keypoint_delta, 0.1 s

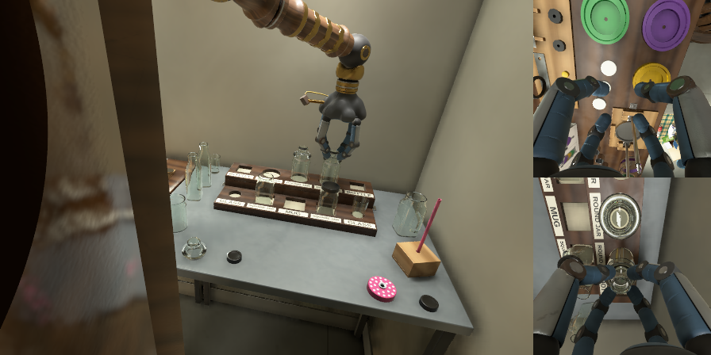R 229 330 821, 0 100 0, 82 0 57, 32, tips 0 -27 178, 24 -1 178, 0 24 179, -27 -1 178. L -497 326 710, 0 100 0, 65 0 -76, 59, tips 0 39 179, 40 0 179, 0 -39 179, -39 0 179. Base. Camera 493, 3 47 88, 100 -7 0

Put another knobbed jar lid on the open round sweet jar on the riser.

R496483500483500488515500510t500492500i511500500m500511499r491500501 L500500500t500500500i500500500m500500500r500500500 B500500500
